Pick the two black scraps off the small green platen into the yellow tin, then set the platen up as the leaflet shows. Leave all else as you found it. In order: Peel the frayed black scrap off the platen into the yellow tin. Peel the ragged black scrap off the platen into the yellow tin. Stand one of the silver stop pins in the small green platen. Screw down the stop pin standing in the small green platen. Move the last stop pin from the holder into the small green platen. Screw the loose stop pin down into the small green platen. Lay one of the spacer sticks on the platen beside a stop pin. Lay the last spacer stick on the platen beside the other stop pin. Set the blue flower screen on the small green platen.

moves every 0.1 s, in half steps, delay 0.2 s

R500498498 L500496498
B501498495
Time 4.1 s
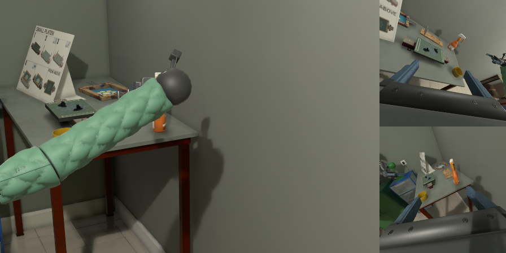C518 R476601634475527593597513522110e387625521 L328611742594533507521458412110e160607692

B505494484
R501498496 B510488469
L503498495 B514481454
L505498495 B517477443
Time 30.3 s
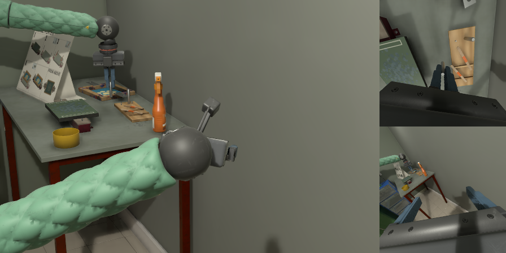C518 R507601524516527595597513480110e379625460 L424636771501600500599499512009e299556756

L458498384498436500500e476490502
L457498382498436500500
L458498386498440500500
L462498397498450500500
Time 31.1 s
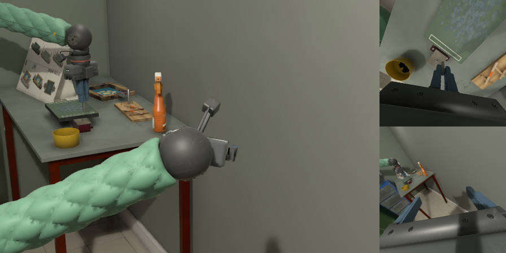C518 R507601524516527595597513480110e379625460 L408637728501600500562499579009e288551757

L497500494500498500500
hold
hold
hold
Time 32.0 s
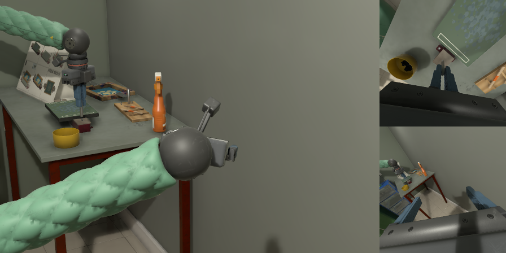C518 R507601525516527595597513480110e379625460 L407640726500600500559500581009e288553757

L498508498
L498508498
L498504498
hold
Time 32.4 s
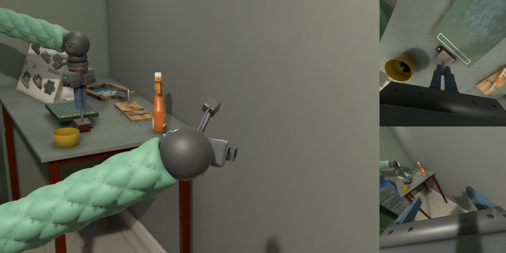C518 R507601525516527595597513480110e379625460 L407642726501600500559500581009e288554756

hold
L498498498500544500500
L498498498500590500500
L498498498502606500500
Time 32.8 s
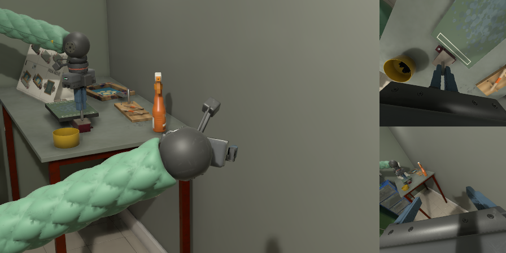C518 R507601524516527595597513480110e379625460 L407642726501600500569500572009e289553757

L498498498502608500500
L498498498502608500500
L497498496502608498500
L497498496502606498500
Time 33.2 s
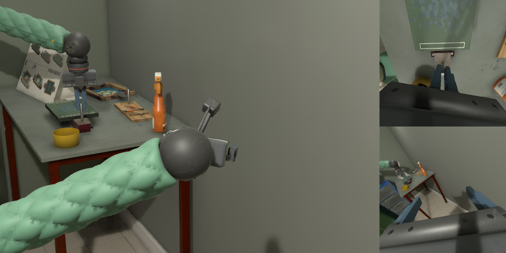C518 R507601525516527595597513480110e379625460 L407642726500600499600500499009e290551757

L497498496502606498500
L497498496502606498500
L496498499502610498500
L496498499502608498500
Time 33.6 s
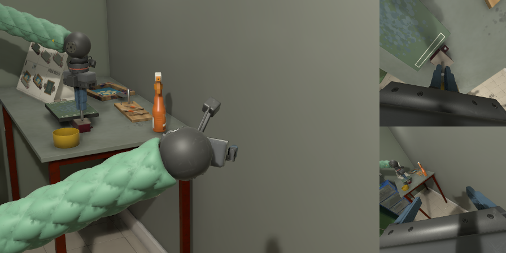C518 R507601525516527595597513480110e379625460 L408642726500600500568500427009e291550758

L496498499501608496500
L496498499499608496500
L496498499500606498500
L496498499500606498500
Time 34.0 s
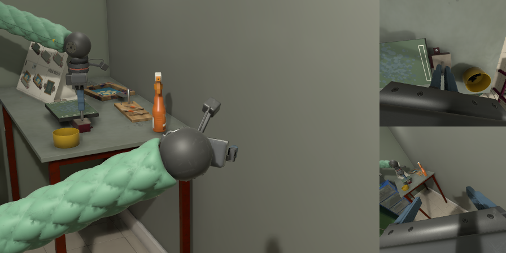C518 R507601524516527595597513480110e379625460 L408642726499600500492500400009e292548758

L496498499499606496500
L496498499499608496500
L496498499500606498500
L496498499500608498500
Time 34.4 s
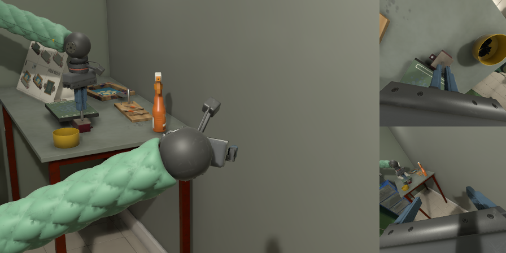C518 R507601524516527595597513480110e379625460 L408642726500600500423500436009e292546759

L496498501500608498500
L496498501500606498500
L496498501500606498500
L498498500500606498500
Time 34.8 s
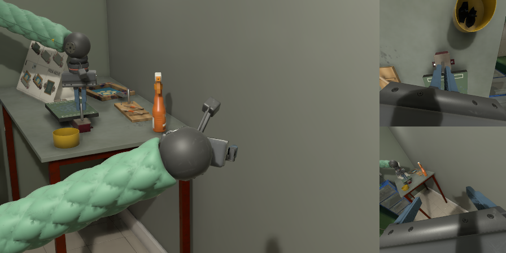C518 R507601525516527595597513480110e379625460 L407642725500600500401500513009e293545759

L498498500500610498500
L498498500500608498500
L498498500500608498500
L498498500500606498500
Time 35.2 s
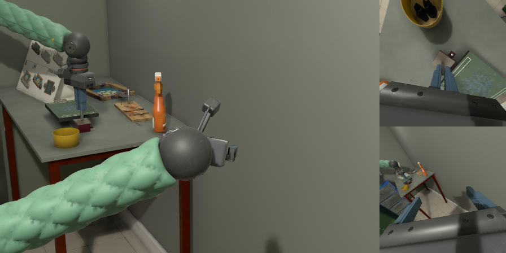C518 R507601525516527595597513480110e379625460 L407642726500600500441500581009e293544759

L498498500500608498500
L498498498500586498500e510500500
L498498498500546498500
hold
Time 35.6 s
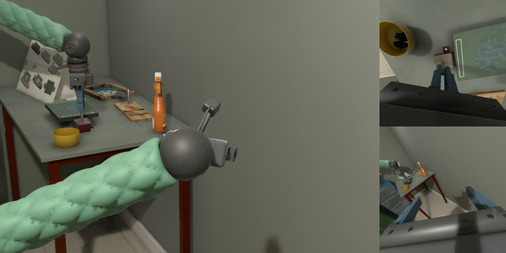C518 R507601525516527595597513480110e379625460 L407642726500600500513500599009e294543760

hold
L498496498500500500500
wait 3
L498496498500500500500
hold
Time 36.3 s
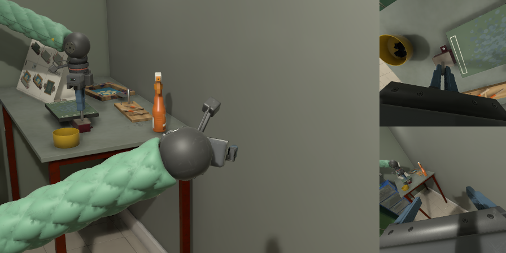C518 R507601525516527595597513480110e379625460 L407642726500600500519500598009e294542760

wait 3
L500496498500456500510
L500498498500412500509
L500498498500396498500
L500498498500392498500
L500496498498392500500
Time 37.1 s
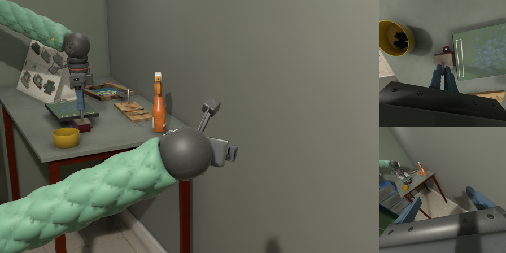C518 R507601525516527595597513480110e379625460 L407643726500600500477500597018e293543760

L499496496498394500500
L500496498500394500500
L498496498500392500500
L498496498500394500500
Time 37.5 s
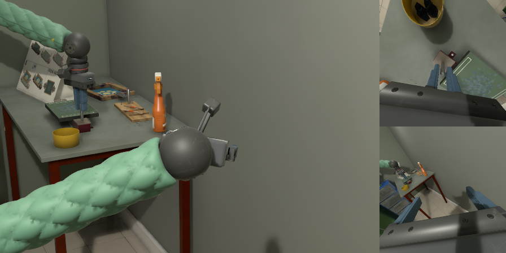C518 R507601525516527595597513480110e379625460 L408643726501600500413501550018e293544759

L498496498500394500500
L498498498498392500500
L498496498498392500500
L500496498500392500500
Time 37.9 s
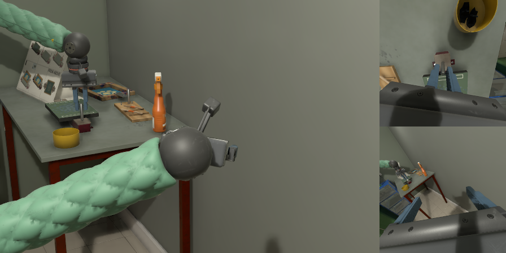C518 R507601525516527595597513480110e379625460 L407643726501600500404501471018e292546759

L498496498500394502500
L498496498500394500500
L500496498500392500500
L499496496498392500500
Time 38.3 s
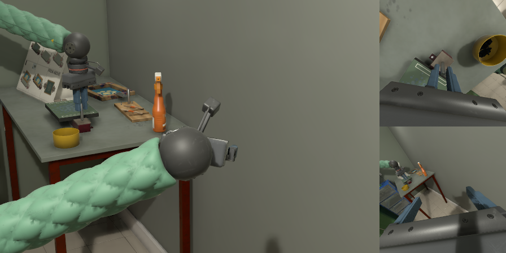C518 R507601525516527595597513480110e379625460 L407643726500600500456500410018e291547758

L499498496498392500500e507514497
L498498498500394500500
L498496498500392500500
L498496498500394500500
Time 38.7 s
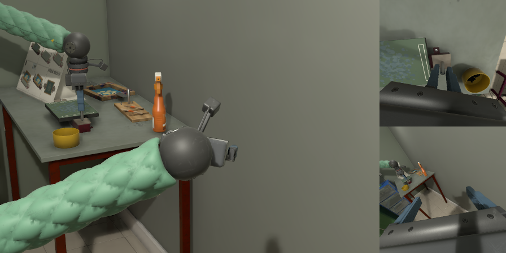C518 R507601525516527595597513480110e379625460 L407643726500600499535499406018e291548758

L498496498500392502500
L500496498500394502500
L498498498500394500500
L500496500500392500500
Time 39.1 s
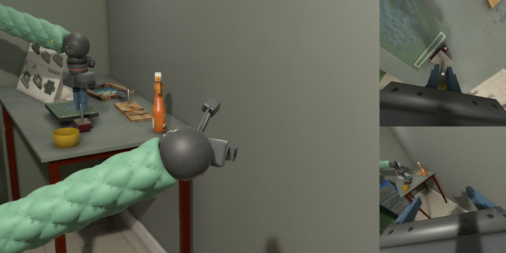C518 R507601525516527595597513480110e379625460 L407643726500600500592500461018e290551757

L498496498498394500500
L498496498500392500500
L498496498500390500500
L500496498500410500500
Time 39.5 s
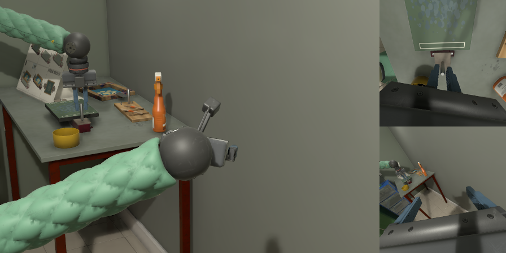C518 R507601525516527595597513480110e379625460 L407643726501600500591500541018e289553757

L500496498500450500500
hold
hold
L498496498500500500500
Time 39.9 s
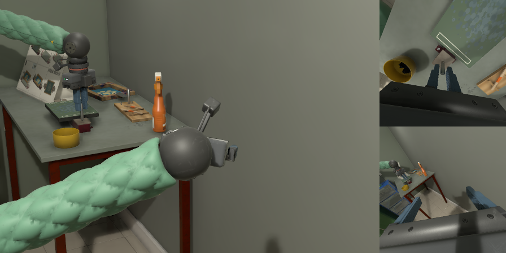C518 R507601525516527595597513480110e379625460 L407643726501600500559500581018e288555756

hold
L498498498500518500482
L498498498500560500500
L500496498500594500500
L500496498502604500500
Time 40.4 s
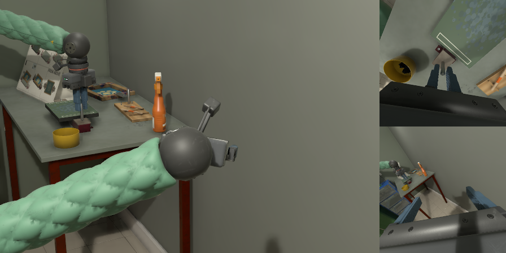C518 R507601525516527595597513480110e379625460 L407643726500600500568500573018e289555756

L499496496502606498500
L497496496502606498500
L497496496502608498500
L497496496502606498500
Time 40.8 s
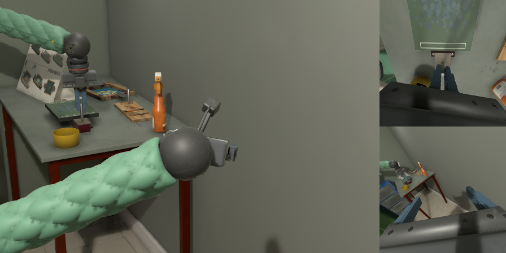C518 R507601525516527595597513480110e379625460 L407643726500600499600500503009e290552757

L497496496502606498500
L497496496502608498500
L497496496502608498500
L497496496502608498500
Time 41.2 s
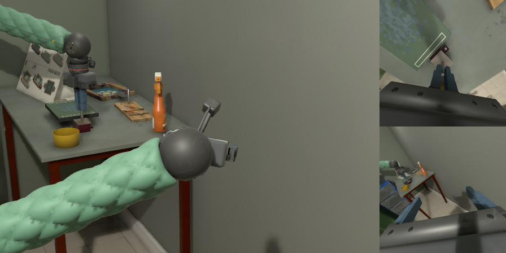C518 R507601525516527595597513480110e379625460 L408643726500600500571500430009e291550758

L497496496499606496500
L498496498499608496500
L498496498499606496500
L498496498499606496500
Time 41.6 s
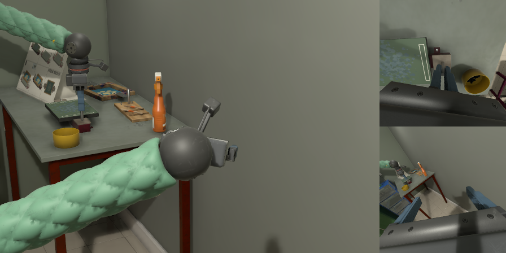C518 R507601524516527595597513480110e379625460 L408643726499600500497500400009e292549758

L498496498499608496500
L498496498499608496500
L498496498497606496500
L498496498497608496500
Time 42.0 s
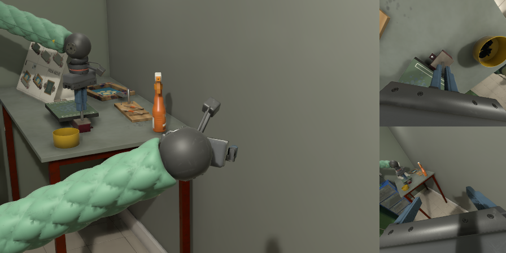C518 R507601524516527595597513480110e379625460 L408643726499600501425500433009e292547759

L498496498498606498500
L498496498498608498500
L498496498498608498500
L498496498498606498500
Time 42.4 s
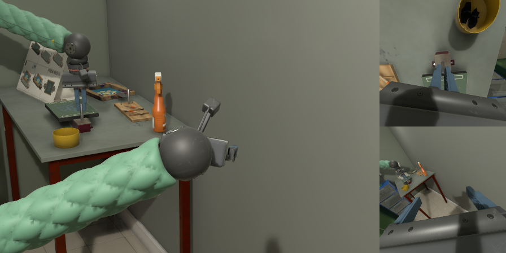C518 R507601525516527595597513480110e379625460 L407643726500600501400500509009e293546759

L498496498500606498500
L498496498500608500500
L498496498500608500500
L500496498500606500500
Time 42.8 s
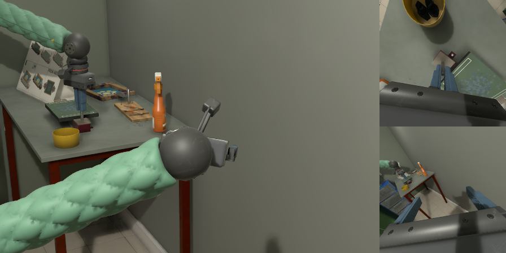C518 R507601525516527595597513480110e379625460 L407643726500600500438500579009e293544759

L500496498500604500500
L500496498500574498500
L500496498500532500500
hold
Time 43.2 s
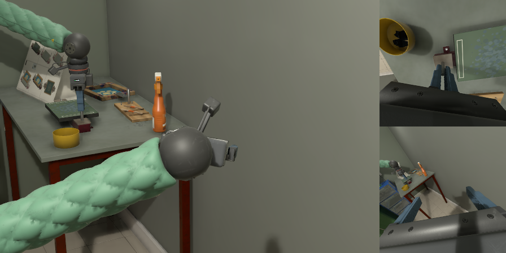C518 R507601525516527595597513480110e379625460 L407643726500600500511500599009e293543760

hold
L500496498500454500510e510502500
L500496498500408500500
L500496498500394500500
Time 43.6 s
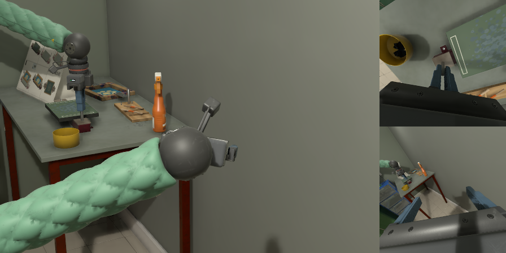C518 R507601525516527595597513480110e379625460 L407643726500600500513500599009e294543760

L497496496498394500500
L498496498498392500500
L498496498500392500500
L498496498500394500500
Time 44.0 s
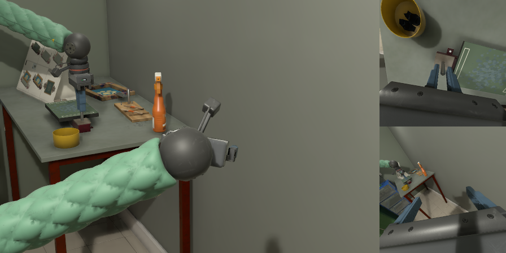C518 R507601525516527595597513480110e379625460 L407643726500600500438501578019e293543760

L498496498500394500500
L500496498500394500500
L498498498500392500500
L498496498500394500500
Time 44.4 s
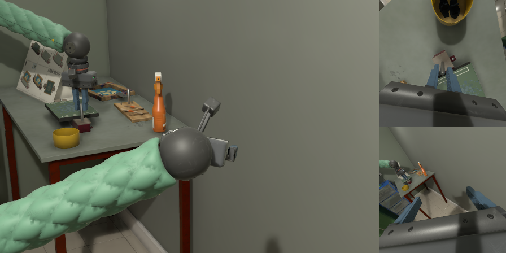C518 R507601525516527595597513480110e379625460 L407643726500600500400500509019e293545759

L498496498500394500500
L498496498498394500500
L500496498498392500500
L500498498500392500500
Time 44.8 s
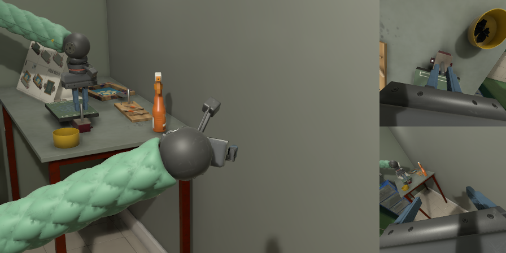C518 R507601525516527595597513480110e379625460 L407643726500600500425500434019e292546759

L500496498500392500500
L497496496500392500500
L497496496500394502500
L500496498500394500500
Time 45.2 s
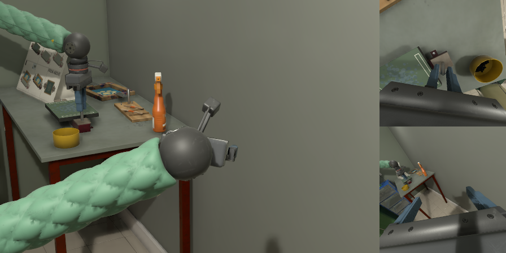C518 R507601525516527595597513480110e379625460 L407643726501600500498500400019e291548758

L500496498500392500500
L498498498498394500500
L498496498498392500500
L498496498500394502500
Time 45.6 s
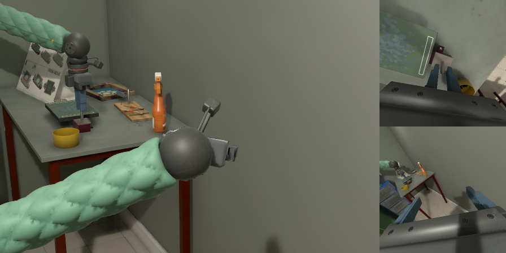C518 R507601525516527595597513480110e379625460 L407643725501600500571499429019e290550758

L498496498500392502500
L500496498500392500500
L500498498500394500500
L498498498500392500500e505522493
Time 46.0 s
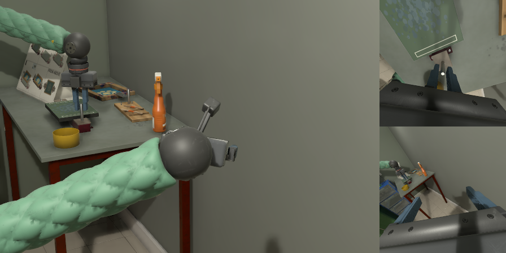C518 R507601525516527595597513480110e379625460 L407643726500600500600500502019e289553757

L498496498500392500500
L498496498500414500500
L498496498500454500500
hold
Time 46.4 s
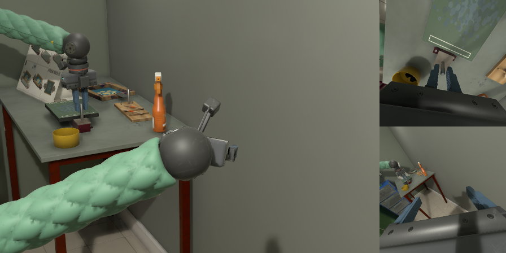C518 R507601525516527595597513480110e379625460 L407643726501600500568500573019e288555756

hold
hold
hold
hold
hold
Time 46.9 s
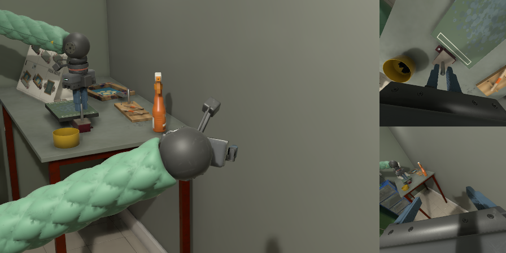C518 R507601525516527595597513480110e379625460 L407643726501600500559500581019e288555756

hold
L498498500500546500481
L498498500500590500500
L498496498500606500500
L499494496502606500500
L497494496502606500500
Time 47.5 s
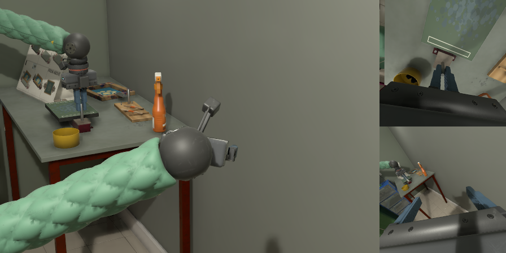C518 R507601525516527595597513480110e379625460 L407643726500600500592500538009e289553757

L497494496500608500500
L497494496502606498500
L497494496502606498500
L497494496502606498500
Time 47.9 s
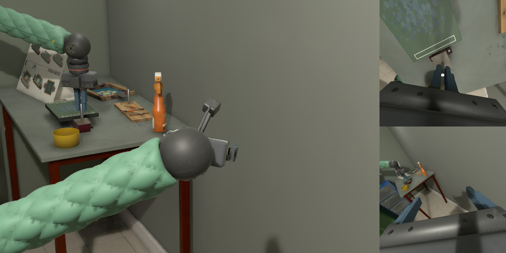C518 R507601525516527595597513480110e379625460 L408643726500600500591500459009e290551757

L495494497502606498500
L495494497502608498500
L496494499502608498500
L496494499499608496500
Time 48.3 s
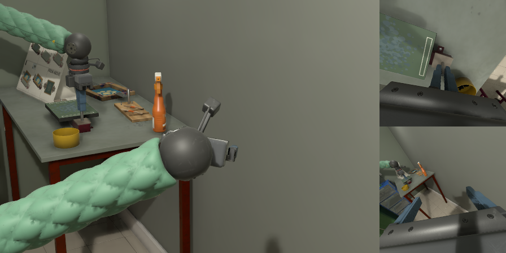C518 R507601524516527595597513480110e378625460 L408643726499600500534500406009e291549758

L496494499499606496500
L496494499499610496500
L496494499499608496500
L496494501499606496500
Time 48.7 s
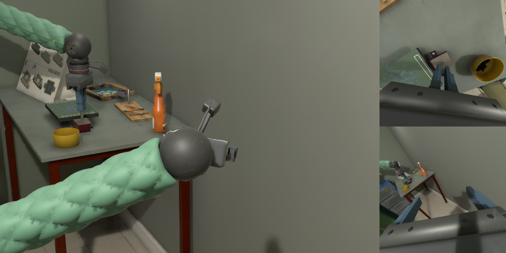C518 R507601524516527595597513480110e378625460 L408643726499600500463500407009e292548758

L496494501500606498500
L496494501500608498500
L496494501500608498500
L496494503500606498500
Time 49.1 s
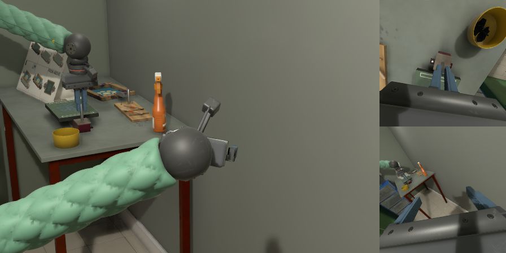C518 R507601524516527595597513480110e379625460 L408643725500600500404500473009e292546759

L496494503500608498500
L496494503500606498500
L498494502500608498500
L498494502500606498500
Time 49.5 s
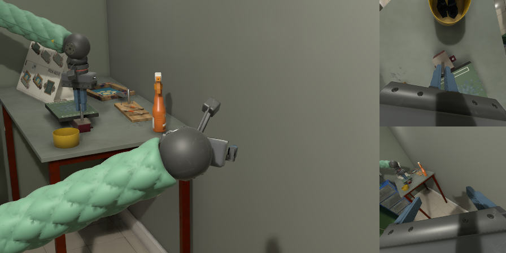C518 R507601525516527595597513480110e379625460 L407643725500600500414500552009e293545759

L498494502500608498500
L498494500500606498500
L500494500500606498500
L500494500500586498500
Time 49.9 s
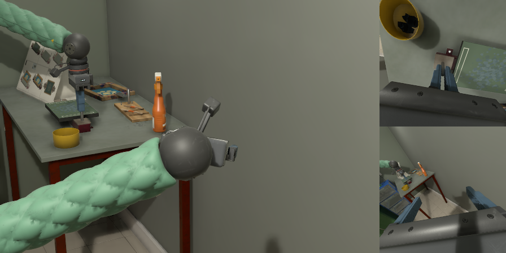C518 R507601525516527595597513480110e379625460 L407643726500600500478500598009e293544759

L500494500500542498500
hold
hold
L498496498500500500500
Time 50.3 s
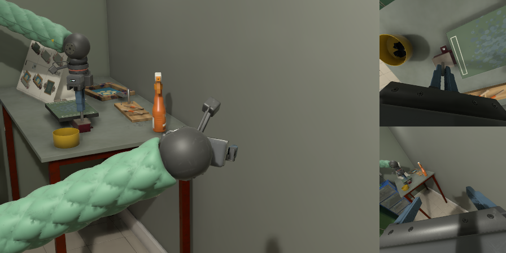C518 R507601525516527595597513480110e379625460 L407643726500600500518500598009e293543760

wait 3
L500496498500454500510
L500496498500410500509
L500494500500394500500
L500496498500394500500
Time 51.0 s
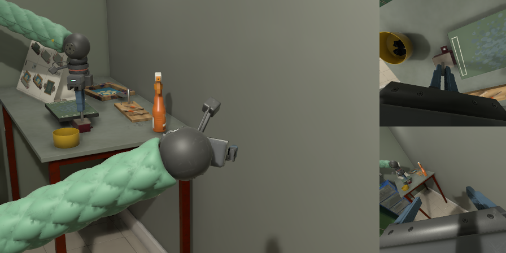C518 R507601525516527595597513480110e379625460 L407643726500600500494500600018e293544759

L500496498500394498500
L498496498498394500500
L498496498498390500500
L500496498500394500500
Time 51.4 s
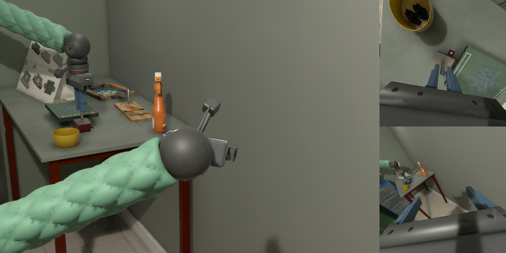C518 R507601525516527595597513480110e379625460 L407643726501600500424500565018e292545759

L498498498500396500500
L500496498500392500500
L497496496500394500500
L497496496500390500500
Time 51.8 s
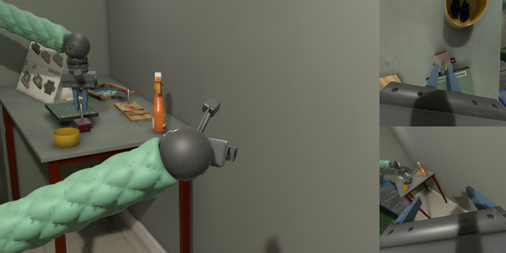C518 R507601525516527595597513480110e379625460 L407643726501600500401501490018e292547759

L500496498498392500500
L500498498498392500500
L498496498500394500500
L498496498500394500500
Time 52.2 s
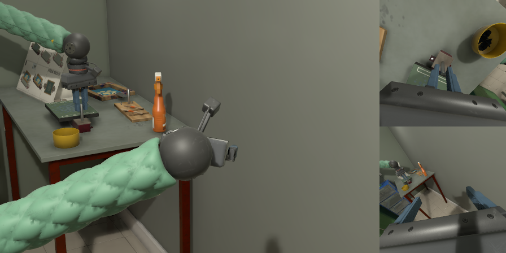C518 R507601525516527595597513480110e379625460 L407643726501600499440500420018e291548758

L498496498500392500500
L500496498500392502500
L500496498500390502500
L498498498500392500500e505516495
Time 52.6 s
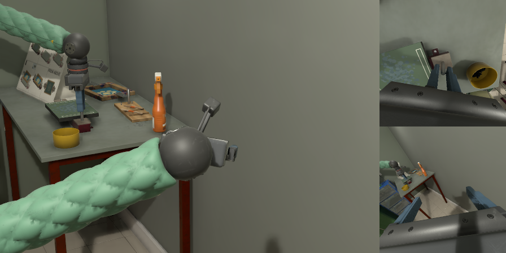C518 R507601525516527595597513480110e379625460 L407643726501600500517500401018e290550758

L498496498500392500500
L498496498500396500500
L498498498500394500500
L500496498500390500500
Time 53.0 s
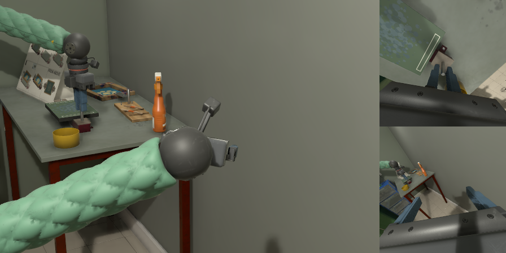C518 R507601525516527595597513480110e379625460 L407643726500600500583500444018e290552757

L500496498498394500500
L498496498498392500500
L498496498500394500500
L498498498500392502500
